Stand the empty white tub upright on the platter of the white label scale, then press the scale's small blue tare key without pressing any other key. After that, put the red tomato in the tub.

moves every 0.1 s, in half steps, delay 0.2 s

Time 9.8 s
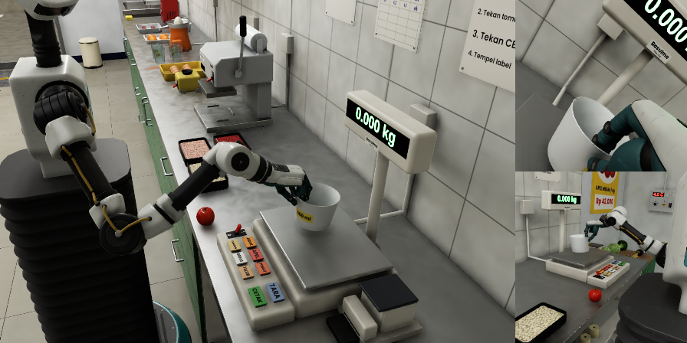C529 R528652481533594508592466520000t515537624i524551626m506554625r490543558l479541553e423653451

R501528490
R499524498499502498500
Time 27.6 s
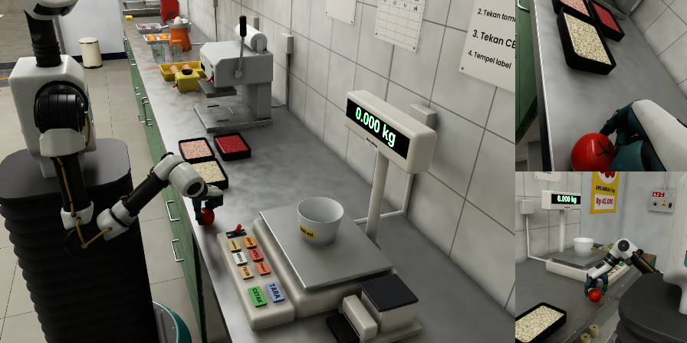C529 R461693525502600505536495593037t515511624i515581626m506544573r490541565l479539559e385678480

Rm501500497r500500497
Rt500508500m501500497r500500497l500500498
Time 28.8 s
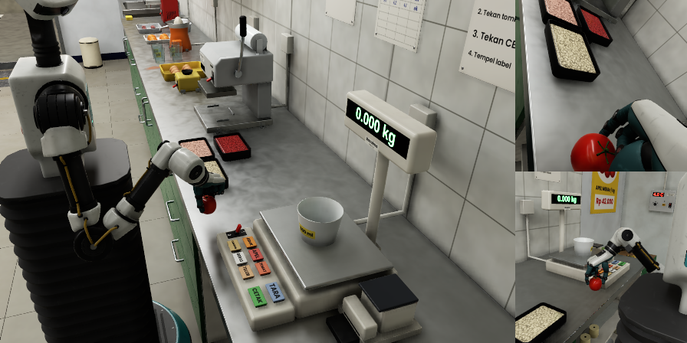C529 R465679523502600505540495591035t515512625i515579625m507545563r490542557l478541552e396676473

R575432461500528500500
R575438461500530500500
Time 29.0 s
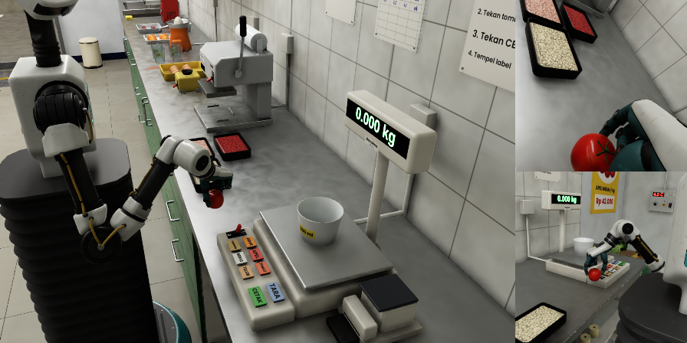C529 R470673520502600505544495589035t515512625i515579625m507545563r490542557l478541552e405670464

R575444461500534500500
R574452459500536500500
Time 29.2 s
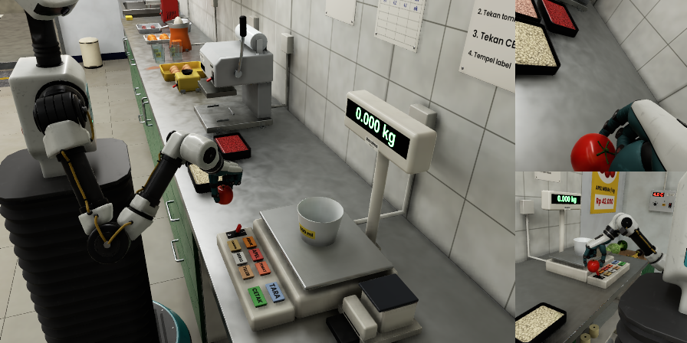C529 R477667516503600504552495585035t515512625i515579625m507545563r490542557l478541552e412664457

R572458460500536500500
R568464462499536498500
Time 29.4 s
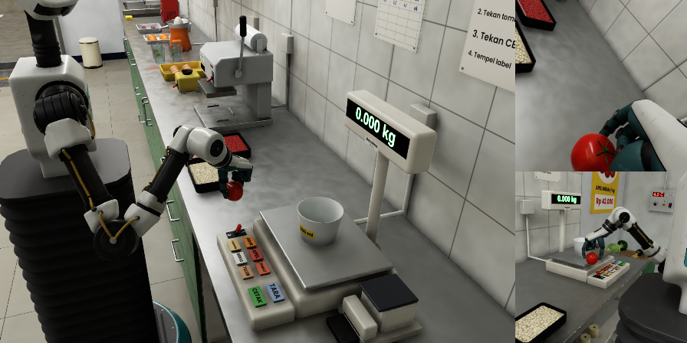C529 R485661512503600504561495579035t515512625i515579625m507545563r490542557l478541552e418660455

R565470465499536498500
R562474467499536498500
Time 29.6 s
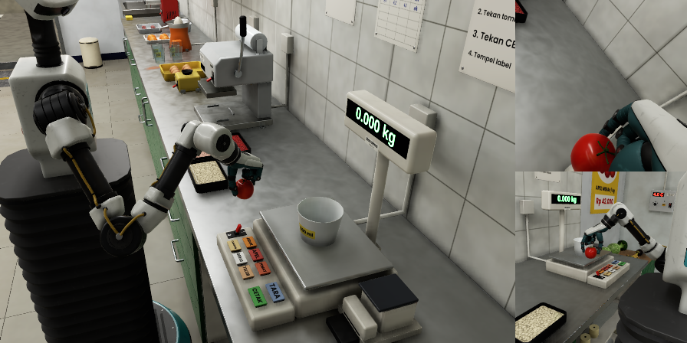C529 R494655506503600504573495568035t515512625i515579625m507545563r490542557l478541552e422657455

R562474467499536498500
R562474467499538498500
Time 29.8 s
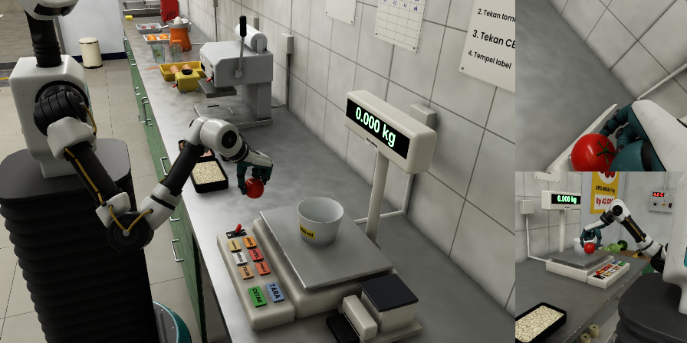C529 R501653502504600503581495559035t515512625i515579625m507545563r490542557l478541552e426656458

R562476467499538498500
R560476468500536500500
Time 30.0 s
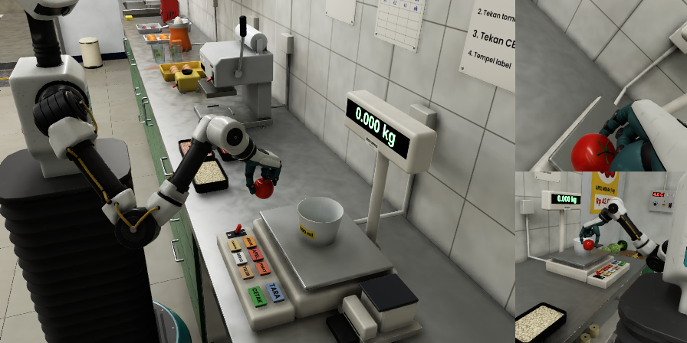C529 R508650499504600503588495548035t515512625i515579625m507545563r490542557l478541552e430656462

R559476466498536501500
R559474466497536499500
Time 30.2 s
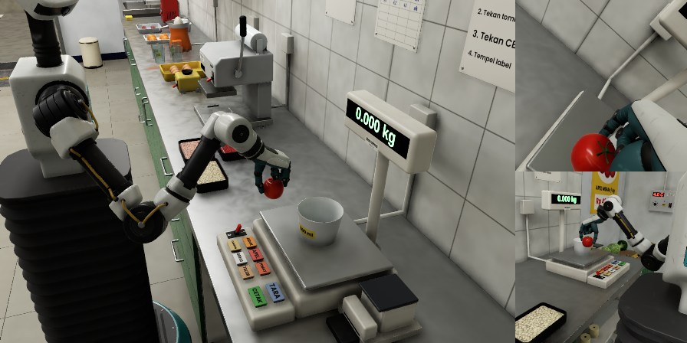C529 R514648495505600503593495536035t515512625i515579625m507545563r490542557l478541552e434655466

R557476467499536498500
R557476470499534498500
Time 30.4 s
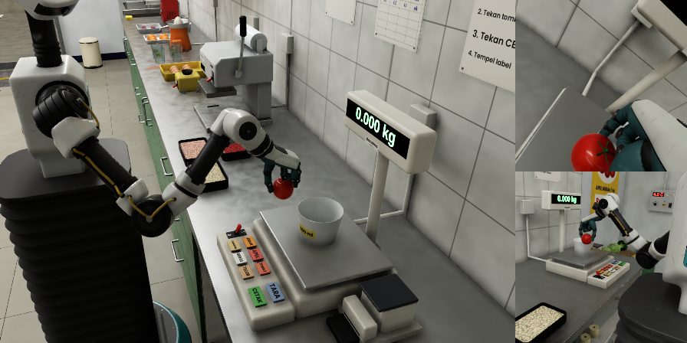C529 R521646491504600502597496524035t515512625i515579625m507545563r490542557l478541552e438652470

R554480469499530498500
R550488471499526498500
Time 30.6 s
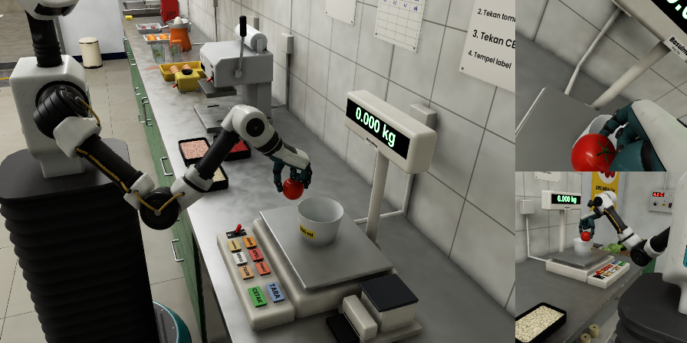C529 R525645489504600501599496515035t515512625i515579625m507545563r490542557l478541552e442650475

R544500473497520499500t501508499r500501500l500501500
R540508478497514499500
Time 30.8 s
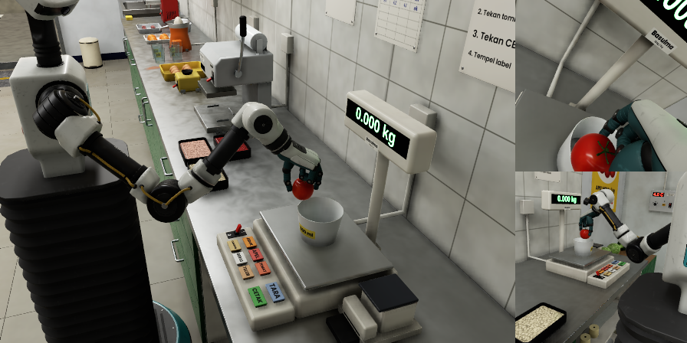C529 R531643485504600501600496503035t515512625i515579625m507545563r490542557l478541552e446647478

R532512483499508498500
R522512486
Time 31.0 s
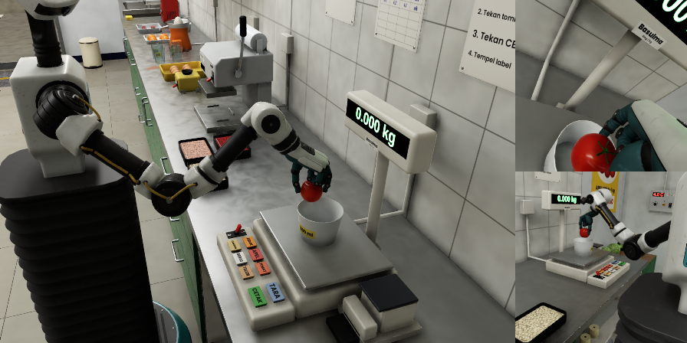C529 R538643481504600500600496493035t515512625i515579625m507545563r490542557l478541552e448644480

R510506494
hold
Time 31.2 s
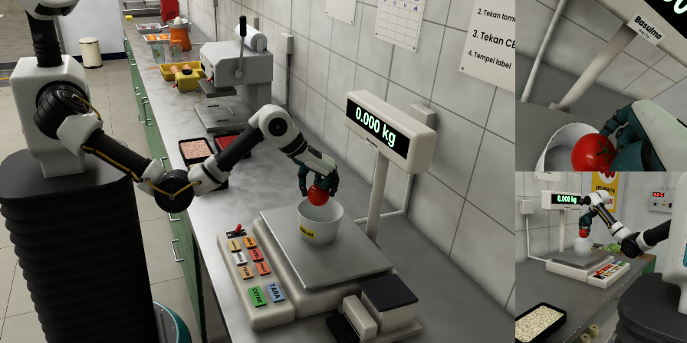C529 R541644479504600500599496490035t515512624i515579625m507545563r490542557l478542552e449642481

hold
hold
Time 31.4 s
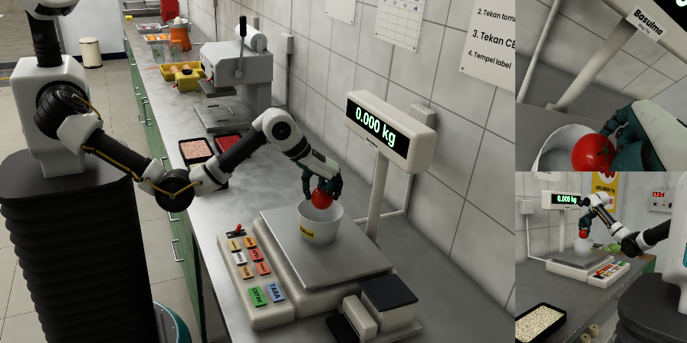C529 R543646478505600500599495490035t515512624i515579625m507545563r490542557l478542552e450642481

hold
R497494502
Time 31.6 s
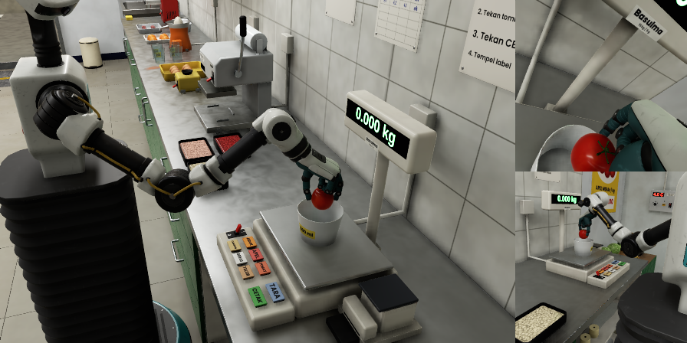C529 R543646478505600500599495490035t515512624i515579625m507545563r490542557l478542552e450642481

R494494501
hold
R496494500
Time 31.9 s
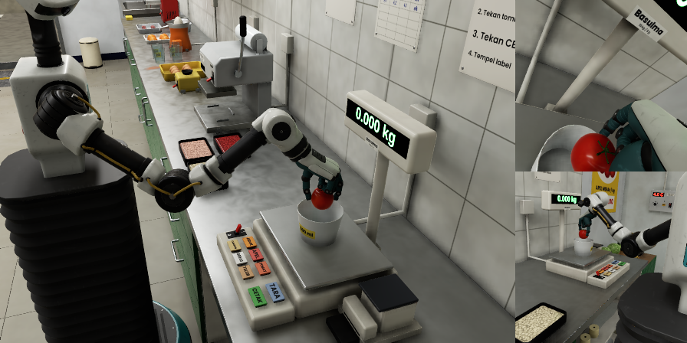C529 R543646478505600500599495490035t515512624i515579625m507545563r490542557l478542552e450642481

hold
hold
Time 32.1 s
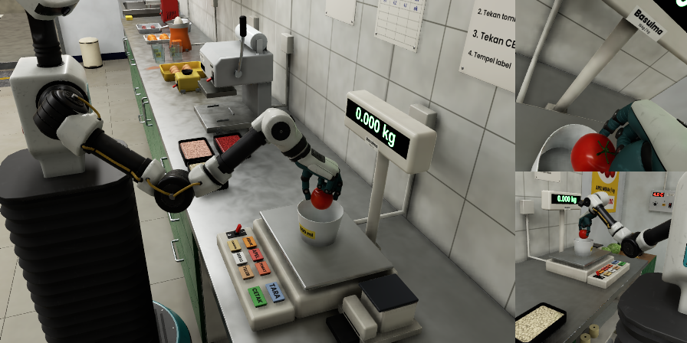C529 R543646478505600500599495490035t515512624i515579625m507545563r490542557l478542552e449642481

hold
R497514502
R497532502
R495550503
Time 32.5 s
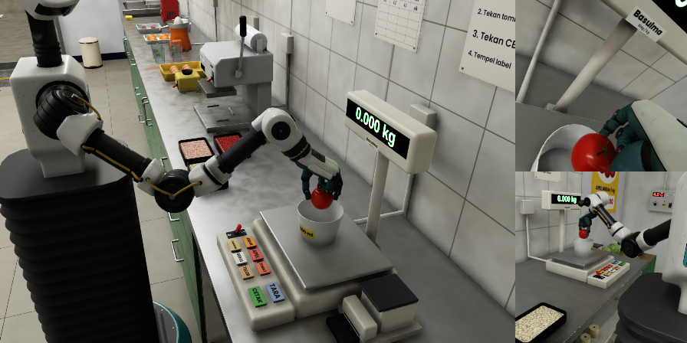C529 R543645478505600500599495490035t515512624i515579625m507545563r490542557l478542552e450642481

R495552503
R497554502
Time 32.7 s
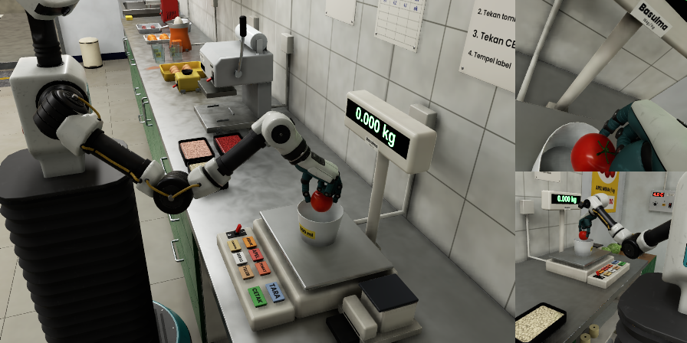C529 R543648478505600500599495490035t515512624i515579625m507545563r490542557l478542552e448644480

R497550499
R496544500
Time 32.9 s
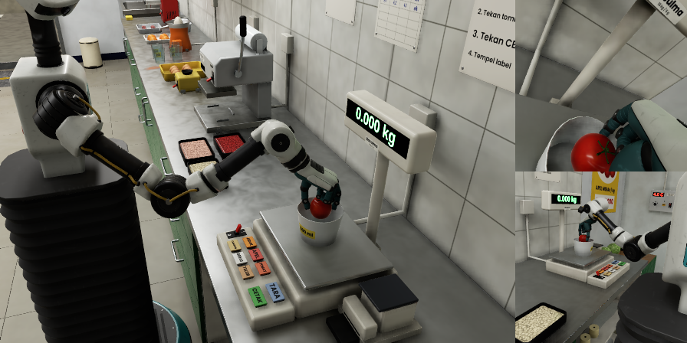C529 R543655478505600500599495490035t515512624i515579625m507545563r490542557l478542552e446646480

R497534502
R497524502
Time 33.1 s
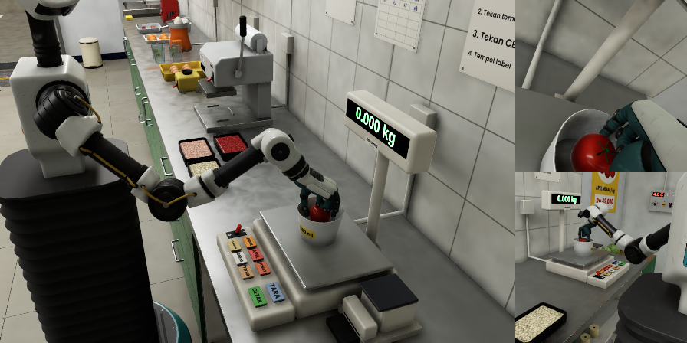C529 R543660478505600500599495490035t515512624i515579625m507545563r490542557l478542552e444649480

R498516501
hold
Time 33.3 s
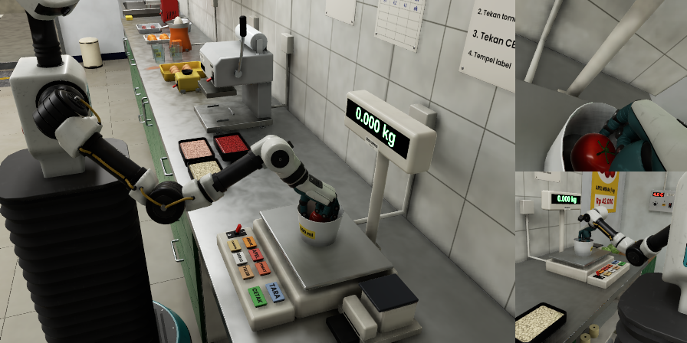C529 R542664478505600500599495490035t515512624i515579625m507545563r490542557l478542552e443650480

hold
hold
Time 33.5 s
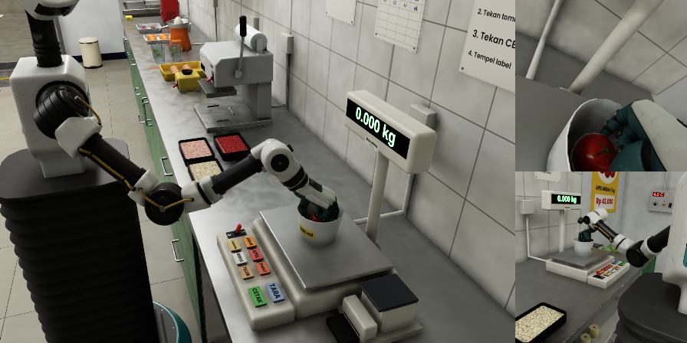C529 R543667478505600500599495490035t515512624i515579625m507545563r490542557l478542552e442651479

R497496502t501506500i500494500
Rt500502500i500498500
Rt500499500i500501500
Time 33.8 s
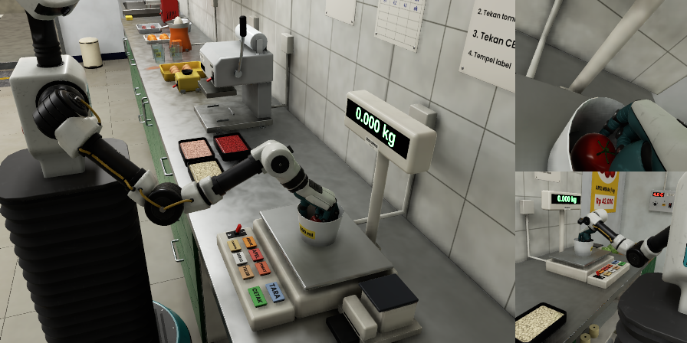C529 R543667478505600500599495490035t515512624i515579625m507545563r490542557l478542552e442651480

Rt500497500i500503500
hold
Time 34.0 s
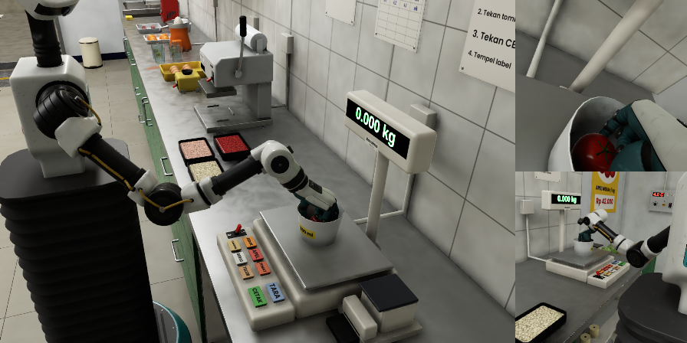C529 R543667478505600500599495490035t515512624i515580625m507545563r490542557l478542552e442651480

hold
R497494502
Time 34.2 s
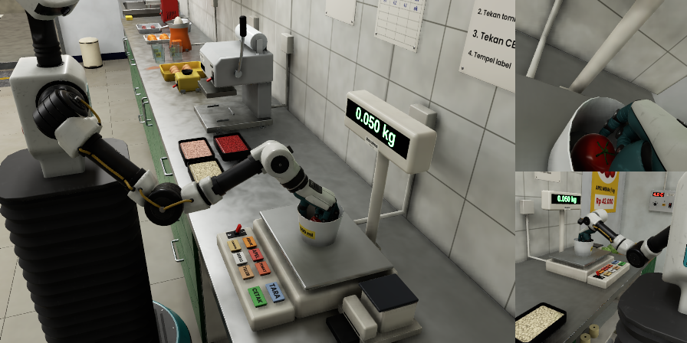C529 R543667478505600500599495490038t515511624i515582625m507545563r490542557l478542552e442651480

R496482500
R498466501t500498500
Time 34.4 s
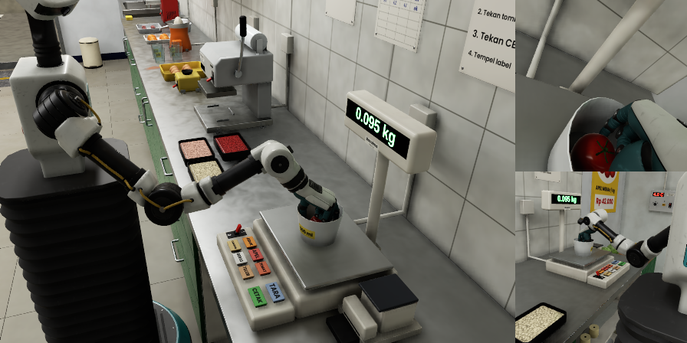C529 R543667478505600500599495490039t515510624i515582625m507545563r490542557l478542552e442651480

R498448501
R497436502t500501500i500501500m500499505r500500503l500498503
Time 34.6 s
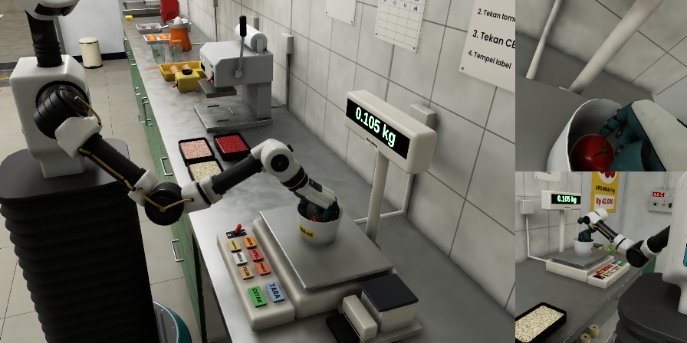C529 R542665478505600500599495490039t515510624i515582625m507545563r490542557l478542552e442651480

R492420502499500498500m500498507r500499504l500499503
R485414502m500499507l501498505
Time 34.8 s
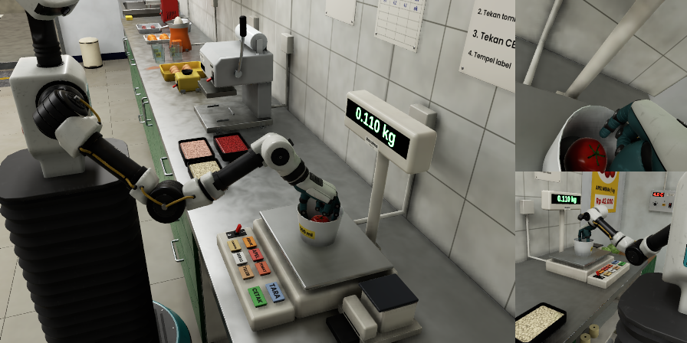C529 R543660478505600500599495490040t515508624i515583625m507545563r490542557l478542552e444649480

R469420503499500494500m500500506r500497504l500500503
R452434506499500491500r500498504l500500503
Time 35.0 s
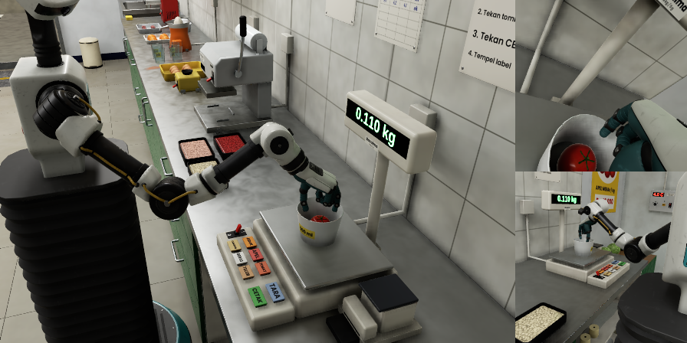C529 R542652479506600499599494490039t515510624i515583625m507543569r490542560l478540554e446647480

R443452507498498489500l500500502
R443462507499498491500r500500502
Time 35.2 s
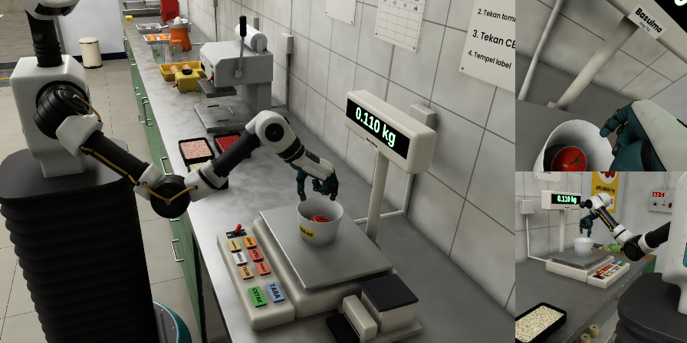C529 R539645479508600499599492490039t515510624i515583625m507543573r490540562l478540557e447645479

R450472507499500491500
R458476507500500493500r500501501l501500501
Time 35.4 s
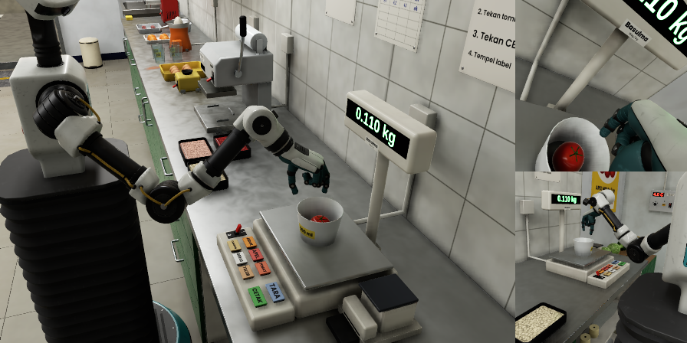C529 R533641479512599498599488490039t515510624i515583625m507544574r490540564l478540558e445647476

R467480504500500496500r500501501
R474484504500500496500l500499501
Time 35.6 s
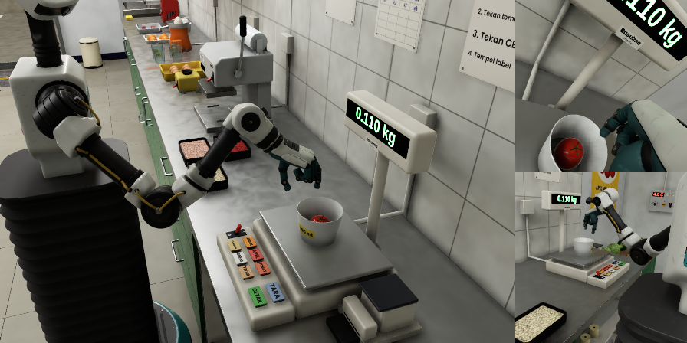C529 R529638480515599498598485490039t515510624i515583625m507544574r490540565l478540558e442649474

R483488503
hold
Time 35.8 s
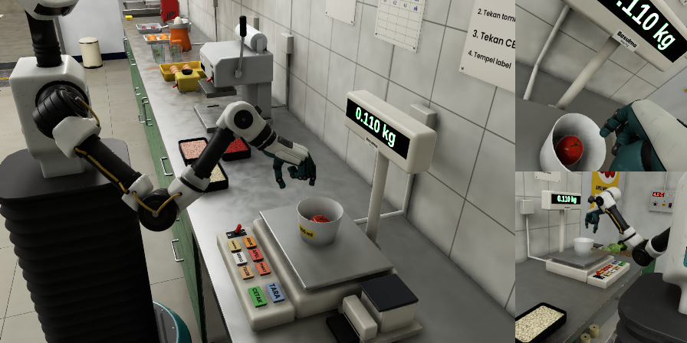C529 R526637480517599498598483490039t515510624i515583625m507544574r490540566l479540559e440651472

hold
hold
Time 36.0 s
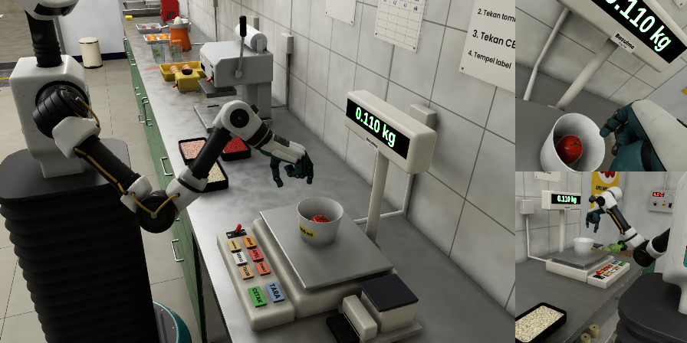C529 R525636480518598498598482490039t515510624i515583625m507544574r490540566l478539560e440651471

hold
hold
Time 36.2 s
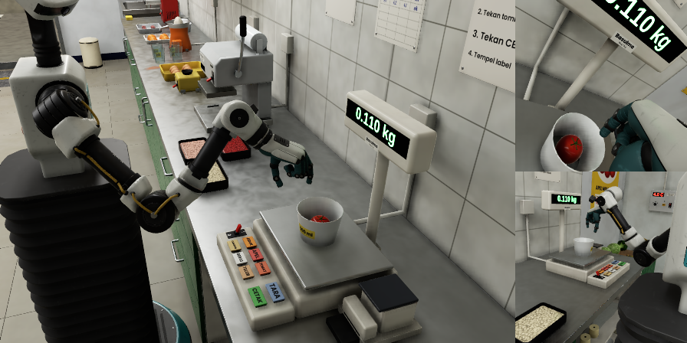C529 R525636480518598498598482490039t515510624i515583625m507544574r490540566l478539560e440651471

hold
hold
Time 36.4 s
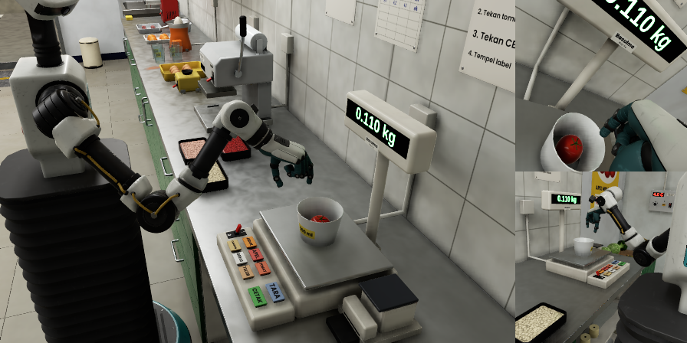C529 R525636480518598498598482490039t515510624i515583625m507544574r490540566l478539560e440651471

hold
hold
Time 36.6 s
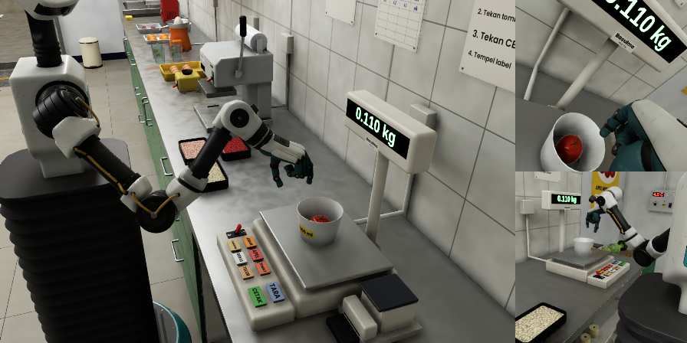C529 R525636480518598498598482490039t515510624i515583625m507544574r490540566l478539560e440651471

hold
hold
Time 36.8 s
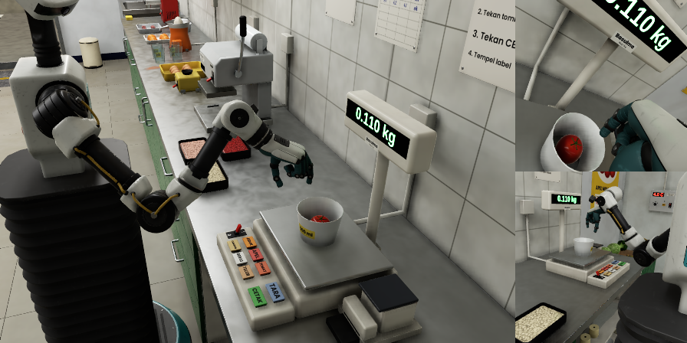C529 R525636480518598498598482490039t515510624i515583625m507544574r490540566l478539560e440651471

done
